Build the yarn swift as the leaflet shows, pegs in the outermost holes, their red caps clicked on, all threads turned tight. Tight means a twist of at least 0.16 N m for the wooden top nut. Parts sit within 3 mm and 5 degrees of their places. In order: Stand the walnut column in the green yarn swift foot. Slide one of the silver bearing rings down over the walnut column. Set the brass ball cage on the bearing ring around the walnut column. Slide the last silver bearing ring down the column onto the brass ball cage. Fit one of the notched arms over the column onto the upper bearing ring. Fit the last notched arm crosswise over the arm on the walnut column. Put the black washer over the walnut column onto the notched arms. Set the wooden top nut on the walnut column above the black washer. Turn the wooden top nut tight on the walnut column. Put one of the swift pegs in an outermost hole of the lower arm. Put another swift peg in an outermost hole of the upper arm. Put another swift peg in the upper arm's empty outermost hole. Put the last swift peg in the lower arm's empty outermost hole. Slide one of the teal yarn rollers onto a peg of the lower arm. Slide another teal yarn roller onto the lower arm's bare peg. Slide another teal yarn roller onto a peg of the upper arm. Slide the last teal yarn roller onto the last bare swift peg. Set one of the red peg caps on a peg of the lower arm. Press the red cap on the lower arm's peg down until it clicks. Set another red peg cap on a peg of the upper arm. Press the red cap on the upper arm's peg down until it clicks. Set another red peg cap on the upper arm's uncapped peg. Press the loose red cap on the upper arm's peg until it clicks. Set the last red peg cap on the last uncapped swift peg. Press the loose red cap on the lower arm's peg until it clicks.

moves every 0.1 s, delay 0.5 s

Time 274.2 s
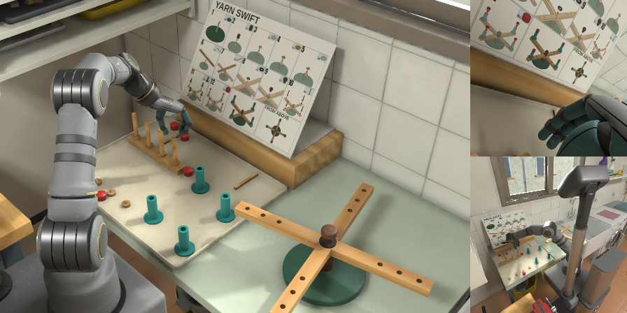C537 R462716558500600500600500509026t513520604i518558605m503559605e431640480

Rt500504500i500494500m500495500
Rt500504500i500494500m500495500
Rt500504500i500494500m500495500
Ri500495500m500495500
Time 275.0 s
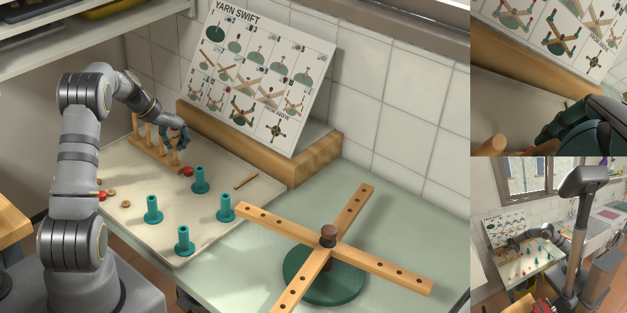C537 R462726559500600500600500509009t513527605i518548606m503549605e432643484

hold
Rt501510497i499493497m500498499
R501496499
R501492499t501508498
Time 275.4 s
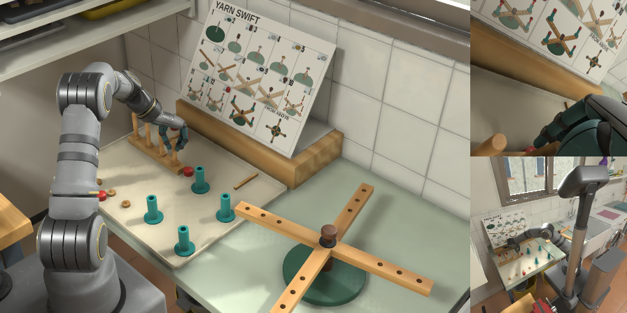C537 R462726558500600500600500509007t513526605i518547605m503545606e432643484

R501486500i499494498
R503480499
R511474495
R523470490
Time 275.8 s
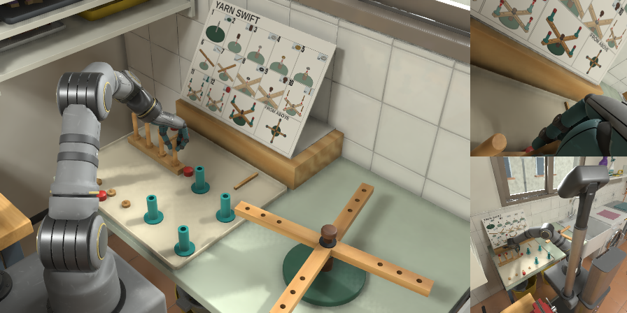C537 R462726558500600500600500509004t512529604i518545606m503546605e432643484

R540470481
R554471475500502501500
R563474469
R567477466500503501500
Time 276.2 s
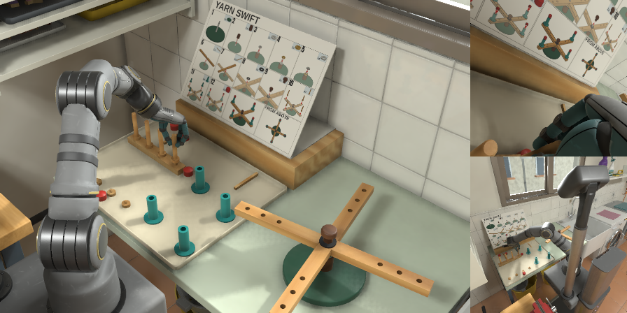C537 R463721558500600500600500509004t512529604i518545606m503546605e433641482

R568480463500503500500i499493497
R568482461500503500500
R568484459500503500500
R568485458500504500500
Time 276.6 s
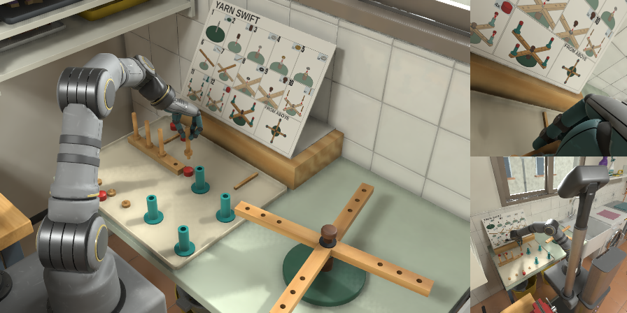C537 R476712552500600500600500508004t512529605i518545606m503546605e437636476

R566486456
R566487455500503500500
R564488453500503500500
R563489452500503500500
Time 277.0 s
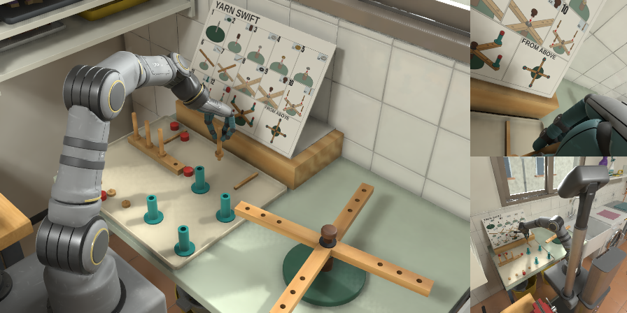C537 R497706541499600500600501505004t513529605i517544605m503546605e442632469

R562489450500504500500
R561490449
R560491447500503500500
R559492446500503500500
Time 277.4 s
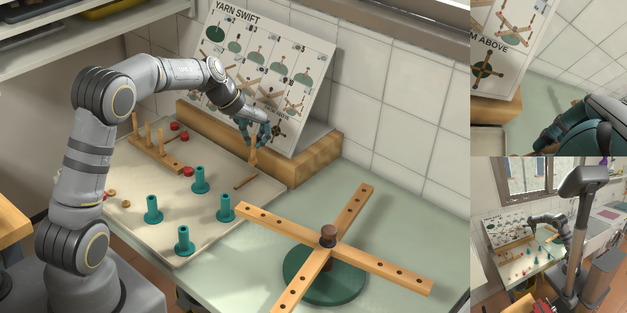C537 R517703528499600500600501502004t513529605i517544605m503546605e447631464

R558493445500503500500
R557493443500503500500
R556494442500503500500
R554494441499503500500
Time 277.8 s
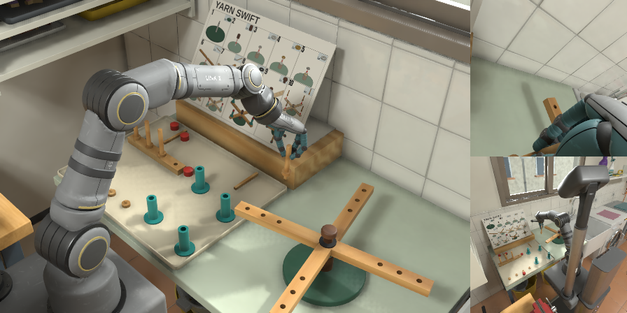C537 R536699513499600500600501498004t513529605i517544605m503546605e453631461

R552495440499504500500
R551496439
R549497437500503500500t500508498i500495499
R548498436500503500500
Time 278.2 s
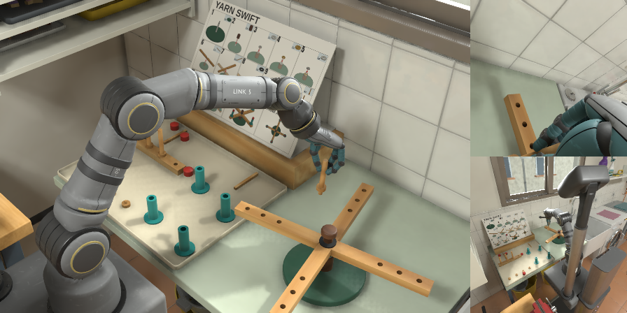C537 R554697496498600500600502495004t513529605i517544605m503546605e461634457

R546500434500503500500
R545502434500503499500
R542506435500503499500
R538510438500503499500
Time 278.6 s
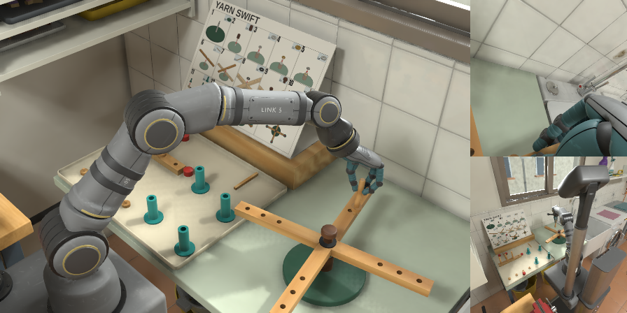C537 R570696477498600499600502492004t513529605i517544605m503547605e470638453

R530513449
R522515461
R513511477
hold
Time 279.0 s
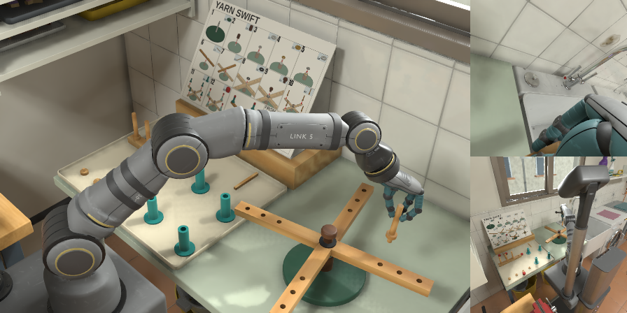C537 R584696457498600499599502489004t512529605i518543606m503547605e481647446

hold
hold
R500500500
hold
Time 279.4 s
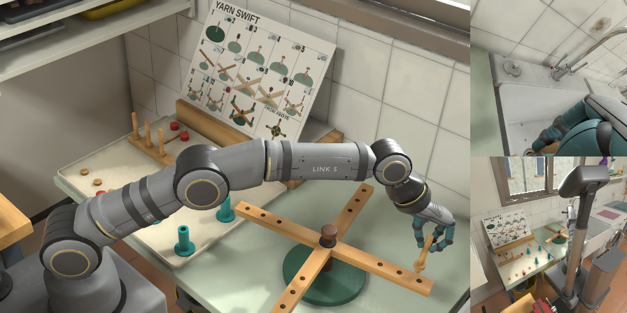C537 R592701443498600499599502487004t512529605i518543606m503547605e488657440

hold
hold
R499499501
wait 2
R499500501
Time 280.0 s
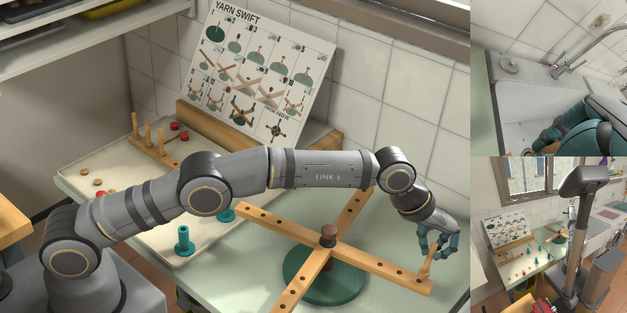C537 R592701442498600499599502487004t512529605i518543606m503547605e489658439

hold
hold
hold
hold
R498501501499500498500
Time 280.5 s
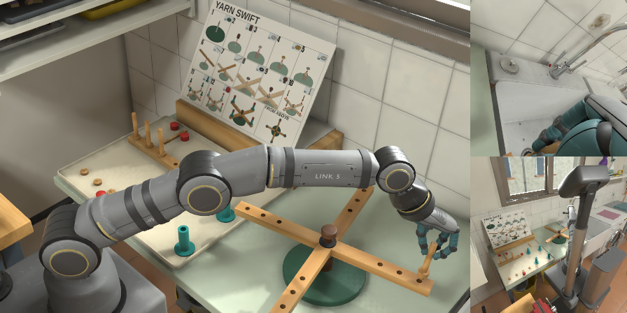C537 R592701443498600499599502487004t512529605i518543606m503547605e488658439

R496504502499500496500
R495507502
R496509501
R498512501
R500515501
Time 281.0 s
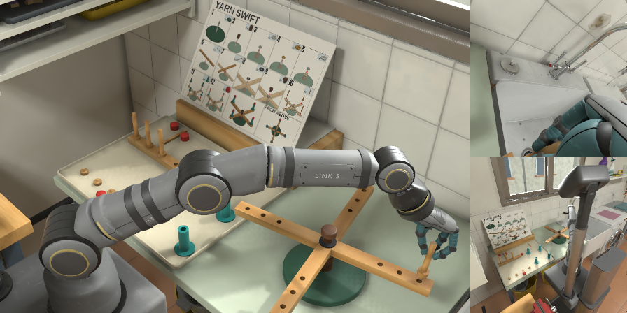C537 R592701443498600499599501487004t512529605i518543606m503547605e488657440

R500512501
hold
hold
hold
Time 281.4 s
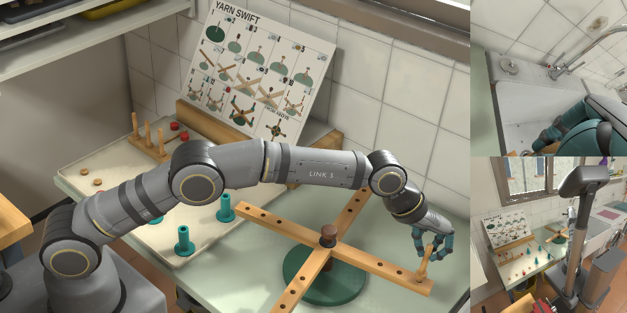C537 R591704443502600499599498487004t512529605i518543606m503547605e486653440

hold
R500500500t500506498i500496498
Rt500502500i500499500m500499500
Rt500499500i500501500m500501500
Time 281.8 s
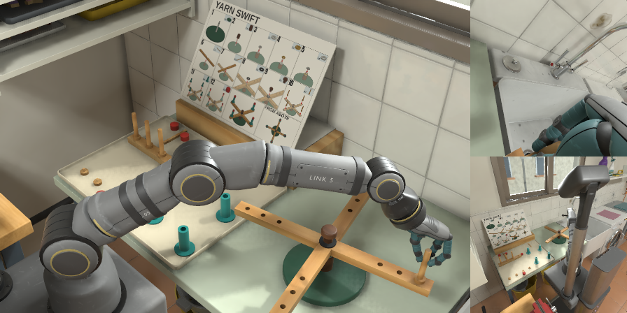C537 R591707443502600499599498487004t512529605i518543606m503547605e486653440

Rt500499500i500502500m500502500
Rt500498500i500502500m500502500
Rt500498500i500504500m500503500
Rt500495500i500512501m500505500
Rt501491500i500518501m500509500
Rt501494500i500516500
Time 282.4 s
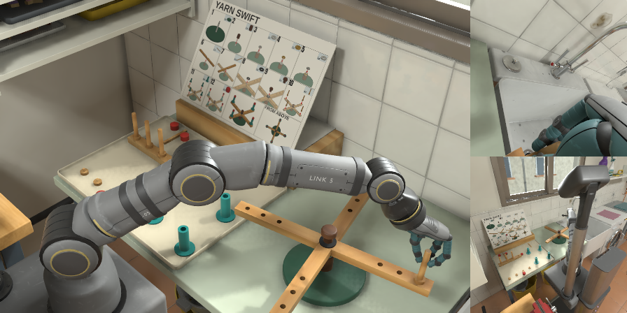C537 R591707443502600499599498487006t512528605i518544606m503548606e486653440

Ri500508499
Rm501502500
Rt500500499
hold
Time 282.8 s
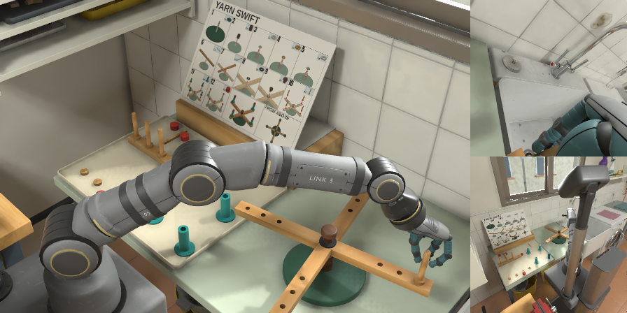C537 R591707443502600499599498487013t512524605i517547607m503552606e486653440

hold
R500498500
R500492500
R500484500
R500471500
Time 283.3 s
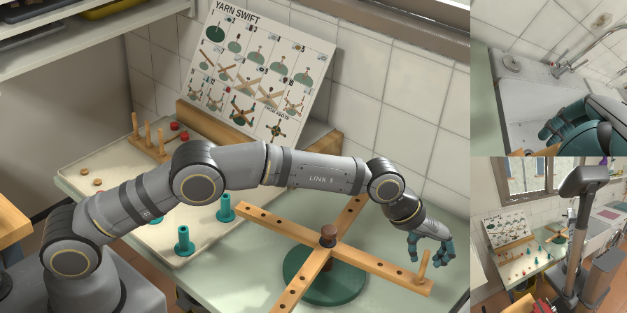C537 R591707443502600499599498487026t513520604i518558606m504558606e486653440

R498462502
R486461513
R472466526
R457476539500499500500e461455513
R449485546e455455514
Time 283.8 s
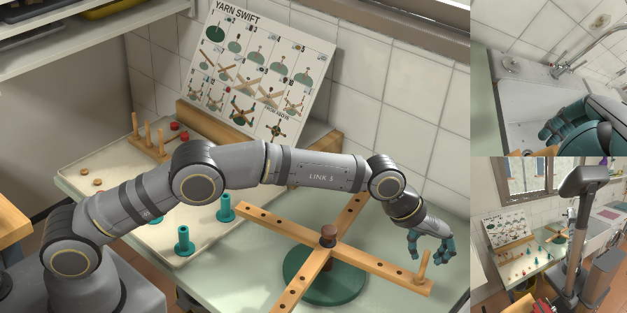C537 R591703443502600499599498487026t513520604i518558606m504558606e486653440

R445493550500498500500
R444498551
R443501552500498501500
R443503551500498501500
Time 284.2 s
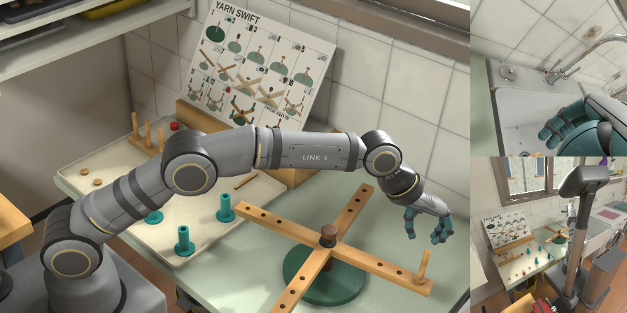C537 R585693449502600499599498487026t513520604i518558606m504558606e480645443

R443504551
R444505551500498501500
R444506551
R444506551500498501500
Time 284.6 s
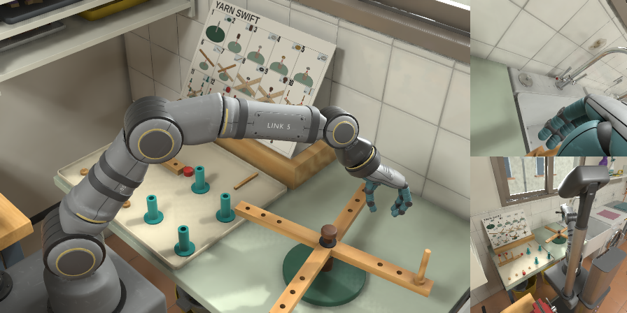C537 R568691464502600499599497489026t513520604i518558606m504558606e465633447

R444507551500498501500
R444507551
R444507551501498501500
R444508551
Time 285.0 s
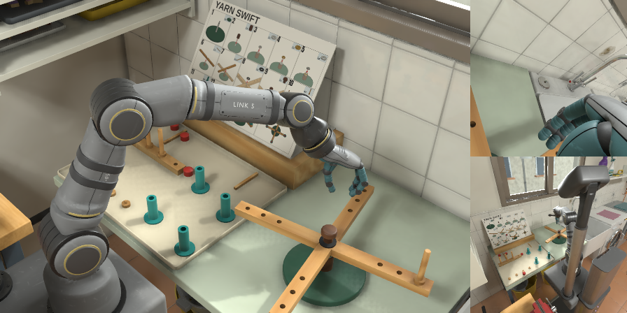C537 R550693480502600499600498491026t513520604i518558606m504558606e454628449

R444508550500498501500
R445509550500498501500
R445509551
R445510551501498500500
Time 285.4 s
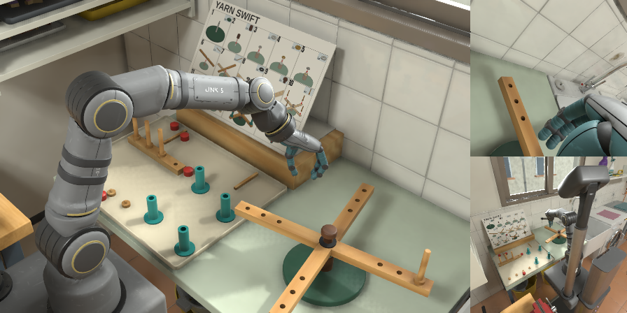C537 R533695496502600499600498492026t513520604i518558606m504558606e446625450

R445510551501498500500
R444510550
R444510550500498501500
R444511550500498501500
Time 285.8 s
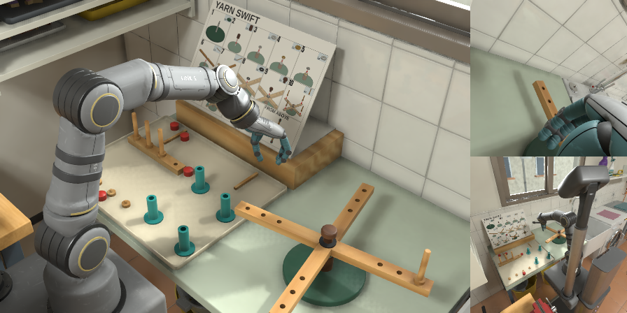C537 R516697511501600499600499494026t513520604i518558606m504558606e443625452

R445512550500498501500
R445512550
R445513550500498501500
R445513550
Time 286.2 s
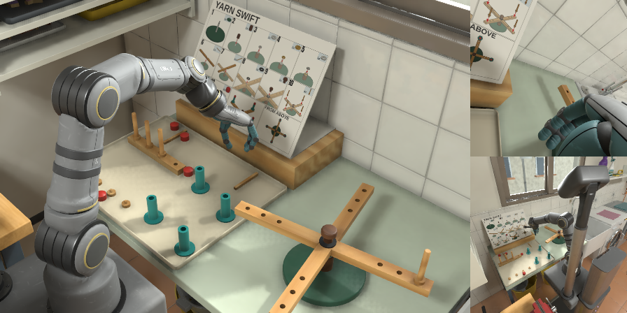C537 R499700527501600500600499496026t513520604i518558606m504558606e441627458

R445514550501498500500e493525537
R446515550501498500500
R447517548501498500500
R451518544501498501500
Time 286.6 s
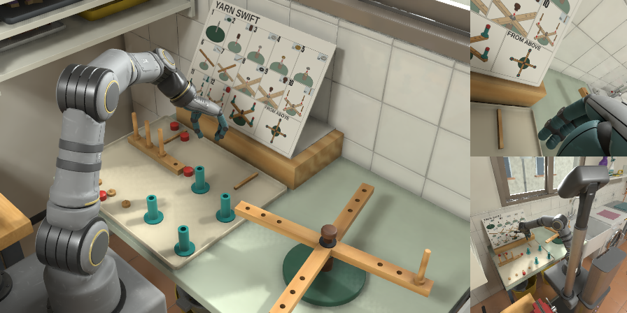C537 R481704542501600499600499498026t513520604i518558606m504558606e439631468

R459517536
R470515527
R482510516
hold
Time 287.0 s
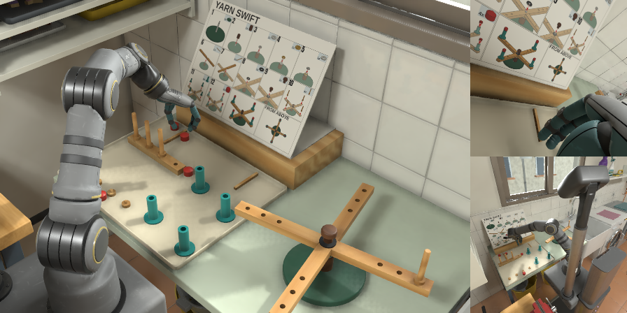C537 R464709558501600500600499500026t513520604i518558606m504558606e437640480

hold
R500500500
hold
hold
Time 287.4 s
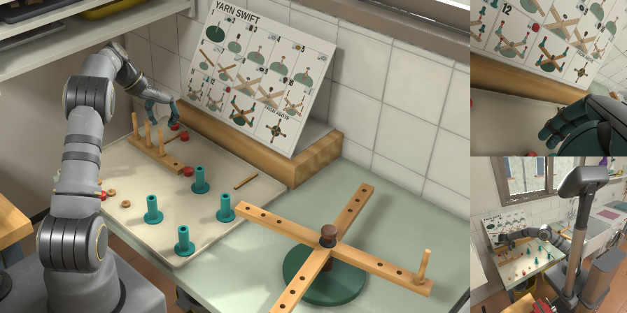C537 R453714568500600500600500501026t513520604i518558606m504558606e433649488

hold
hold
R502499499
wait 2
R501508499
R500517499
R500526499499500499500
R500530499t500502501i500496500m500496500
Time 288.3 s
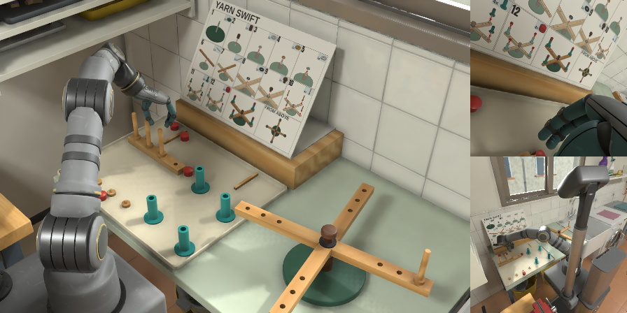C537 R452714568500600500600500501026t513520604i518558606m504558606e432649489

R501527499t500504501i500494500m500494500
R501522499500500500500t500504500i500494499
R501513500t500506500i500493500m500494500
Rt500506500i500494500m500494500
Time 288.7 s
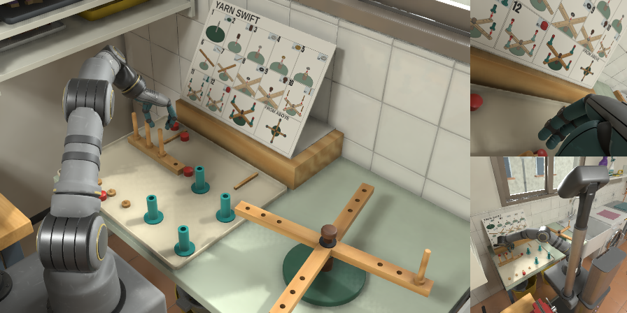C537 R452718568500600500600500501026t513520604i518558606m504558606e432650489

Rt500505500i500495500m500494500
Rt500505500i500493500m500494500
Rt500501500i500497500m500494500
Rt500503499i500497499m500499499
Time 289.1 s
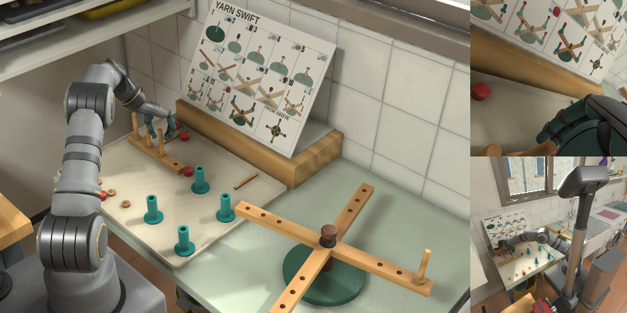C537 R452726568501600500600499501016t513523605i517552605m504552606e432653491

Rt501508497i500495497m500499498
Rt501512496i500493497m500499498
Rt501512496
Ri499491497m500498499
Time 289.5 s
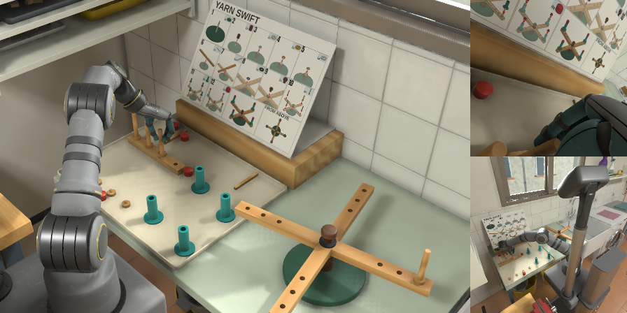C537 R452726568501600500600499501007t513527605i518548607m504545606e432653491

Rt502510497
R501496499i498490496m500497499
R501492499t503508498i499492497m500498500
R501486499t503506499i499493497m500499500
